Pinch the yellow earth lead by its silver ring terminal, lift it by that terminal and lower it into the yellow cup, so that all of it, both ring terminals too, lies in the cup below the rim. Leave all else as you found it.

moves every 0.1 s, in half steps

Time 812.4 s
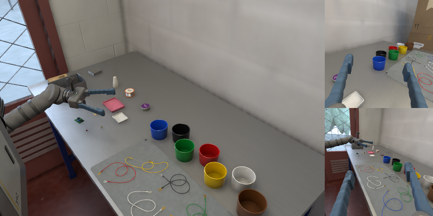C536 R491645330485507599595473517124e434689250 L442658482598507481480513403124e314672445

L500500500500500500496
L502502494503504503500
L507504488507508503487
L512506476516514508500
L518508465524522512487
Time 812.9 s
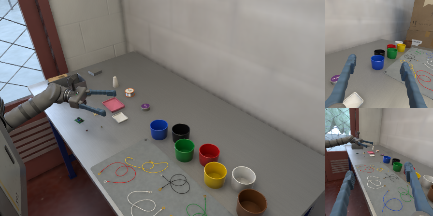C536 R491645330484507599595473517124e434689250 L443658481597509478477515404111e314671447

L525510453533530517500
L531514443539538522487
L536518434545544524500
L536520431548548526487
L534524430551550526500e548414606
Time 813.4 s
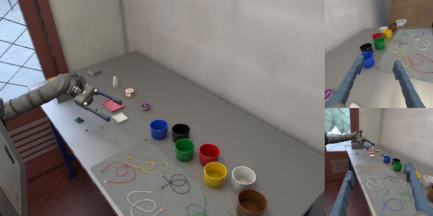C536 R491645330484507599595473517124e434689250 L450662468585532458448536422074e318661462

L534524430551550526486e558404606
L534526433551548526500e566394606
L533526434551546526500e576380603
L530528442547544525487e583392588
L523528449544540523500e589434565
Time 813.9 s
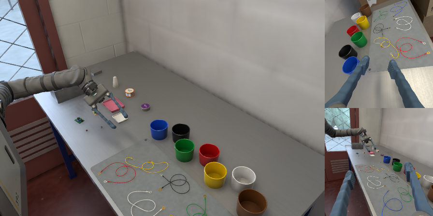C536 R491645330484507599595473517124e434689250 L456667455562560450422545457048e331641482

L520528457539536522487e596488540
L522528454540538520500e613534522
L526532449544542523488e635550515
L531538446549546525500e655546510
L531540446551548526500
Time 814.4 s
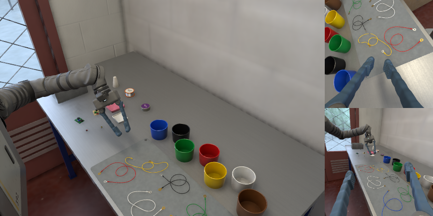C536 R491645330484507599595473517124e435689250 L461673445539581456409540493024e353644487

L532544448554548526500
L529548452554548526500
L527554455554548526500
L524558461551548526500
L521556468548546524500
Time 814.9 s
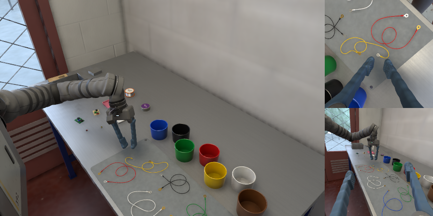C536 R491645330484507599595473517124e434689250 L466684436513597479408519533024e384646485

L516552474542540521500e611500469
L511544483536532516500
L507536488528526513500
L505526494519516508500
hold
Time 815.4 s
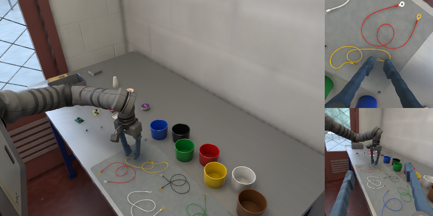C536 R491645330484507599595473517124e434689250 L468691433501600498415502552024e400646480

hold
L500500500502502501500
L500500500
hold
hold
L499508502498500499500
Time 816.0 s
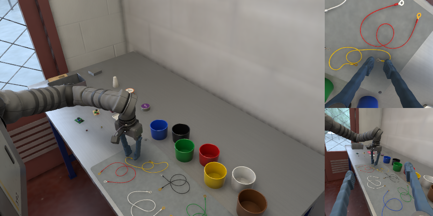C536 R491645330485507599595473517124e434689250 L468692433500600500416500554024e401646480

L499518504498500496500
L501524506
L500526503
L502522501498500499500
L500520500
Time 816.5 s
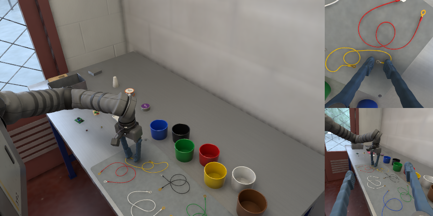C536 R491645330485507599595473517124e434689250 L468696434502600499416502554024e399649479

L500518500
L500514500
L500512500
L500514500
hold
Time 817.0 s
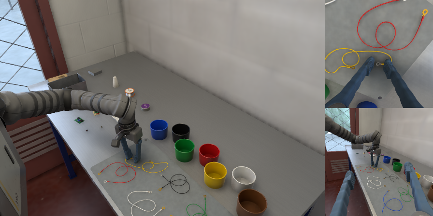C536 R490645330485507599595473517124e434689250 L468697434502600499416502554024e398650479

L500514500500500500496
hold
L499514502
hold
L499514502498500499495
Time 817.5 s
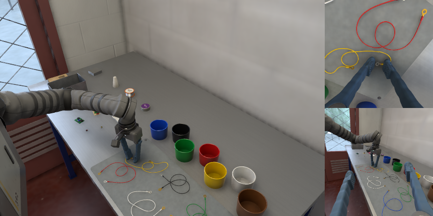C536 R490645330484507599595473517124e434689250 L467697434501600499416501554019e399650479

L499514502
hold
L500514500e489518494
L499514502500500497494
hold
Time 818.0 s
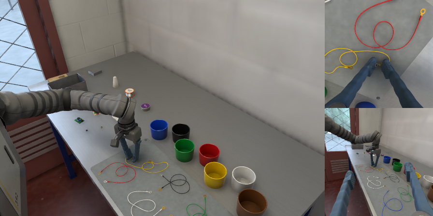C536 R490645330485507599595473517124e434689250 L467697434501600499416501554014e398650479

L500514500498500499493
L499514502
L499514502
L499514502
L499514502
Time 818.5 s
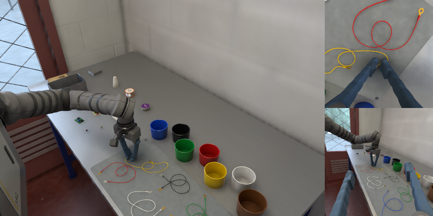C536 R490645330485507599595473517124e434689250 L466698435501600499416501554006e397651479

L499514502
hold
hold
hold
hold
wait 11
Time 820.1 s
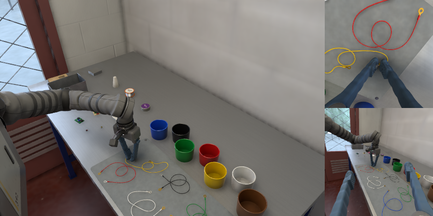C536 R490645330485507599595473517124e434689250 L466698435501600499416502554005e396651479

hold
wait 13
L499496502
L500476500
L503446500496496499500
L508412499491490498500e512446520
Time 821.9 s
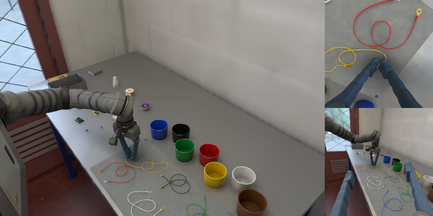C536 R491645330485507599595473517124e434689250 L466695435501600498416502553004e397649480

L514376499484480497500e514426527
L520350498478474495500e513412529
L525334495469464493500e509406530
L529328496464458494500e500396531
L533324494458454494500e493394528
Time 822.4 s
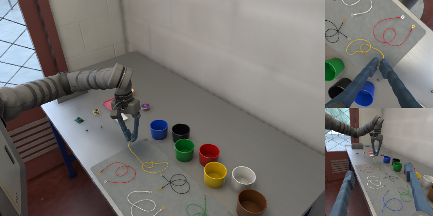C536 R491645330484507599595473517124e434689250 L470668434506599485408512536004e399633486

L535324495457452493500
L536322493457452493500e484398520
L535322495457450493500e482404516
L538320495455450492500e477402512
L537322496455450492500
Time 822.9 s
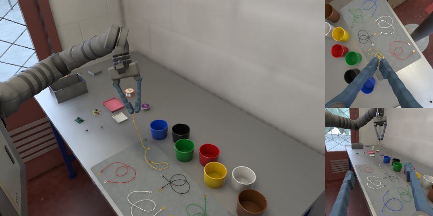C536 R491645330485507599595473517124e434689250 L476634433519590462402521500004e396613490

L534322497456452490500
L531322497456452490500e475422503
L525322497458450492500e470420502
L520320498457450493500e452402499
L519320495455450492500e437382492
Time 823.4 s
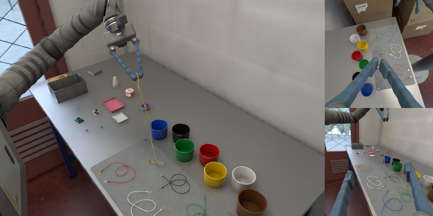C536 R491645330485507599595473517124e434689250 L482600433538576447409520462004e392596490

L522324492456450490500e423364484
L528338491456450490500e416362473
L534358489456450490500e420370466
L544386487461454491500e435386460
L553414486466460491500e454404458
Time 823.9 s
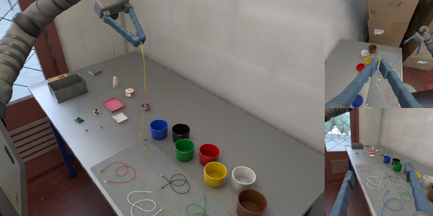C536 R491645330485507599595473517124e434689250 L488570430559558444427508432004e378571486

L562446481472468493500e482426462
L571472476479474494500e507444467
L580490472
L587498465
L597500460498496499500
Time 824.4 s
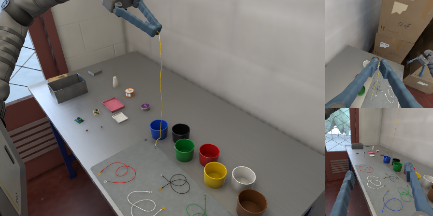C536 R491645330485507599595473517124e434689250 L501563425569549447439500420004e380559479

L605500454
L610500450
L612502452
L608500453
L601500456
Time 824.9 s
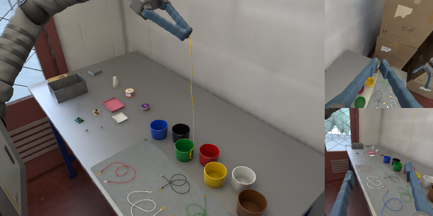C536 R491645330484507599595473517124e434689250 L522563416569549447440500420004e399556470

L592500459
L583500464e574498450
L572500468
L564500472
L555500477e554516469
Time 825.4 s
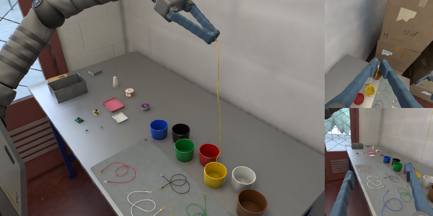C536 R491645330485507599595473517124e434689250 L537563409569549447440500420004e414556460

L546500481
L537500486
L527500489
hold
L508500496
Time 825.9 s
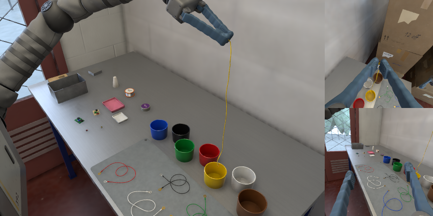C536 R491645330485507599595473517124e434689250 L545563406570549448440500420004e421558456

hold
hold
hold
hold
hold
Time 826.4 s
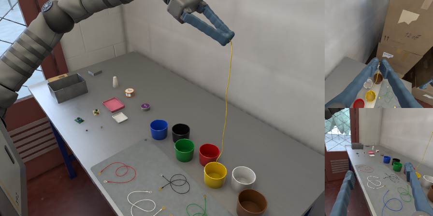C536 R491645330485507599595473517124e434689250 L545563406570549448440500420004e422558456

hold
hold
hold
hold
hold
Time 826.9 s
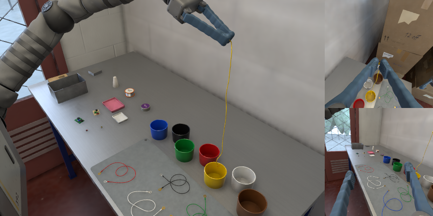C536 R491645330485507599595473517124e434689250 L545563406570549448440500420004e422558456

L500516500
L500536500
L500566500
L500588500
L500604500
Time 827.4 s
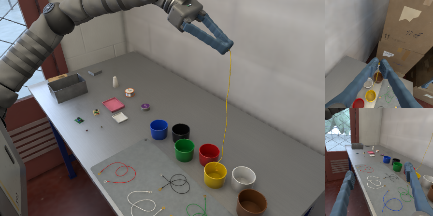C536 R491645330485507599595473517124e434689250 L545569406570549448440500420004e421561459

L500610500
L499614502
L498610499e496536530
L498596499e497530523
L500578500
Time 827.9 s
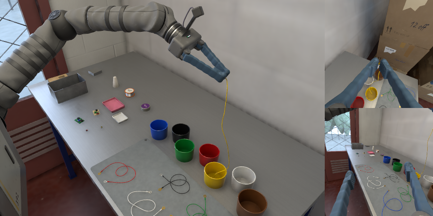C536 R491645330485507599595473517124e434689250 L545591406570549448440500420004e420568465

L500550500
hold
hold
hold
hold
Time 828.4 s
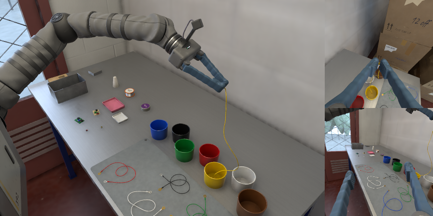C536 R491645330485507599595473517124e434689250 L545598406570548448440500420004e420570467

hold
hold
hold
hold
hold
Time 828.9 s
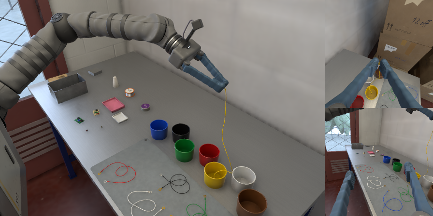C536 R491645330485507599595473517124e434689250 L545598406570549448440500420004e420570467

hold
hold
hold
hold
hold
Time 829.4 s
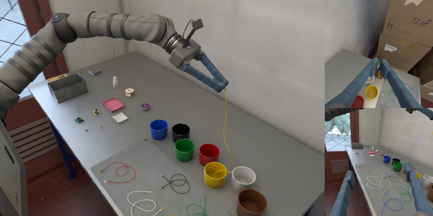C536 R491645330485507599595473517124e434689250 L545598406570549448440500420004e420570467

L496502502
L477506502
L452512508
L429520524
L416528550
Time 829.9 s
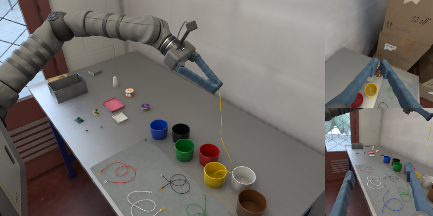C536 R491645330485507599595473517124e434689250 L540599407570548448440500420004e415570470

L433540585
L464548610
L521554605
L571556581e551568500
L606558540e591558468
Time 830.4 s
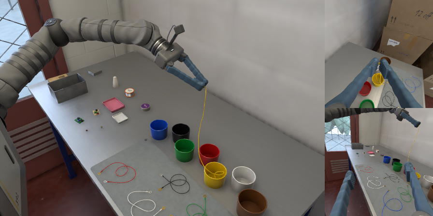C536 R490645330485507599595473517124e434689250 L534607423570548448440500420004e409580479

L620558502
L605558457
L580556421
L542556400
L507554400
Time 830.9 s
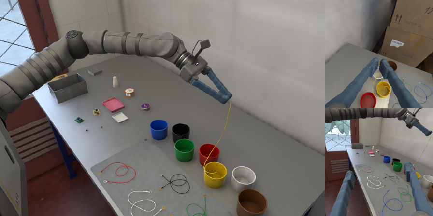C536 R491645330484507599595473517124e434689250 L554619417569549447439500420004e427587469

L476556416502498501500
L457554439
L451550465502500504500
L455544486503500505500
L466534501
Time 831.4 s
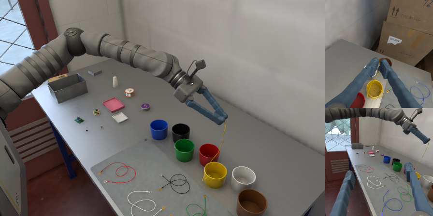C536 R491645330484507599595473517124e434689250 L548628406569550448440500420004e425583469

L475526505503500505500
L485518506
hold
L496504502502502501500
hold
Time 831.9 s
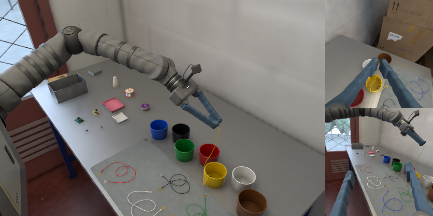C536 R491645330485507599595473517124e434689250 L544632407568553449440500420004e423583470

L500500500
hold
hold
hold
hold
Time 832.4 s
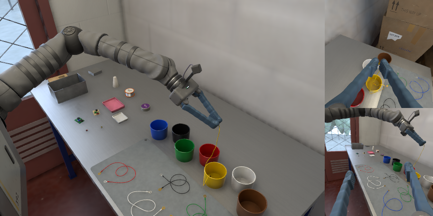C536 R491645330485507599595473517124e434689250 L544632407568553449440500420004e423583470

hold
hold
hold
L509486502
L521470506
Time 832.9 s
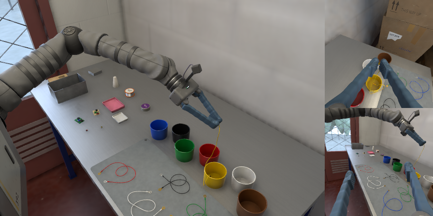C536 R491645330485507599595473517124e434689250 L544632407568553449440500420004e423583470

L538446513498500499500e518492481
L556430517e530494470
L570416521
L579414523
L572422522500498497500
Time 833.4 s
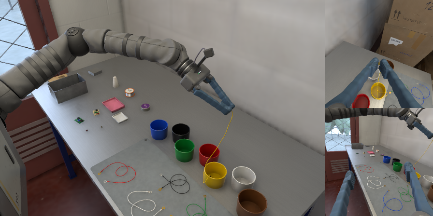C536 R491645330485507599595473517124e434689250 L553621409568552448440500420004e429582464

L560438518
L538460513
L522480508
hold
hold
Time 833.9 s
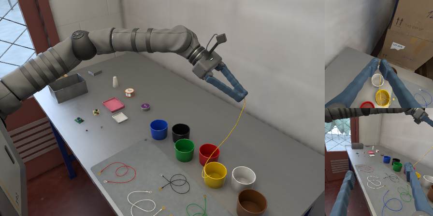C536 R491645330484507599595473517124e434689250 L562611412569552449440500420004e435583458

hold
L500500500
hold
hold
hold
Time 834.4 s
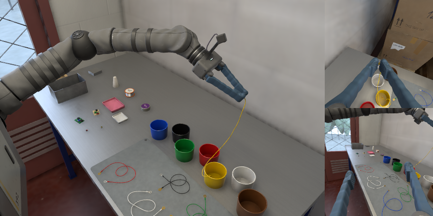C536 R491645330485507599595473517124e434689250 L563611412569551449440500420004e435583458

hold
hold
hold
hold
hold
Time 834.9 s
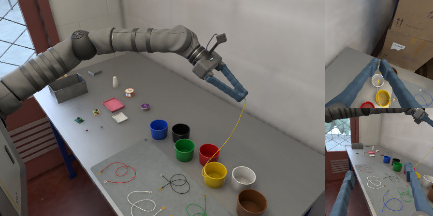C536 R491645330485507599595473517124e434689250 L563611412569551449440500420004e435583458

hold
hold
hold
hold
hold
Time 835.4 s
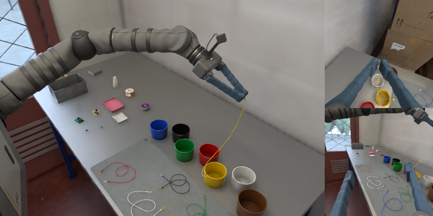C536 R491645330485507599595473517124e434689250 L563611412569551449440500420004e435583458

hold
L510496485
L522494469e526514475
L538490443e543518450
L550490430
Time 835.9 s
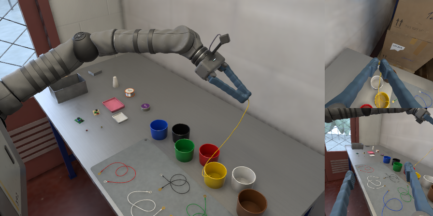C536 R491645330485507599595473517124e434689250 L565611409569552449440500420004e438584455

L549488427500500500500
L542490436
L528492459
hold
hold
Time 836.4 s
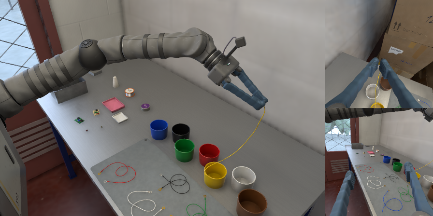C536 R491645330484507599595473517124e434689250 L572609398568552449440500420004e446586443

hold
hold
hold
hold
hold
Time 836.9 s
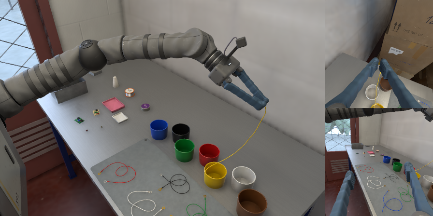C536 R491645330485507599595473517124e434689250 L572609397569552449440500420004e446586443

hold
hold
hold
hold
hold
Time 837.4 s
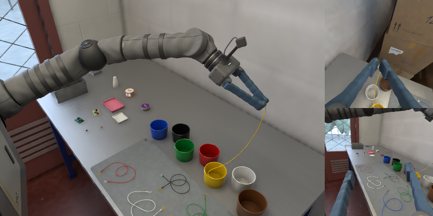C536 R491645330485507599595473517124e434689250 L572609397569552449440500420004e446586443

hold
hold
hold
hold
hold
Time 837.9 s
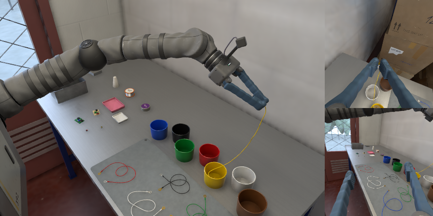C536 R491645330485507599595473517124e434689250 L572609398569552449440500420004e446586443

hold
hold
hold
hold
hold
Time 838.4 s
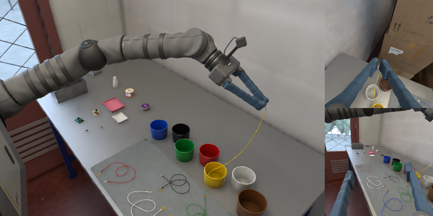C536 R491645330485507599595473517124e434689250 L572609398569552449440500420004e446586443

hold
hold
hold
hold
L488502490
